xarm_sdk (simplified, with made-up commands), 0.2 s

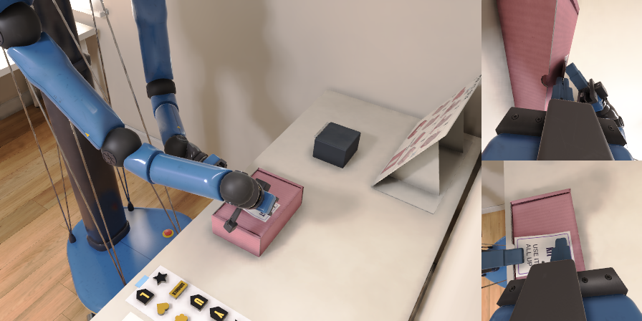R 649 -7 90, 0 64 -77, 100 0 0, 0. L 561 -11 89, 97 -1 -26, 26 0 97, 0. Base. Camera 1059 -745 937, -43 64 -64, 83 56 0
right.set_servo_cartesian([648.9, -7.5, 90.0, 179.8, -40.1, 90.2])
right.set_gripper_position(0)
left.set_servo_cartesian([560.7, -10.7, 88.9, 105.1, 0.1, 89.6])
left.set_gripper_position(3)
base.move(0.0, 0.0, 0.0)

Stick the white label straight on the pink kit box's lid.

right.set_servo_cartesian([648.7, -8.2, 84.9, 180.0, -39.8, 90.0])
right.set_gripper_position(4)
left.set_servo_cartesian([560.9, -10.6, 88.5, 105.2, 0.1, 89.6])
left.set_gripper_position(0)
base.move(0.1, 0.1, 0.0)
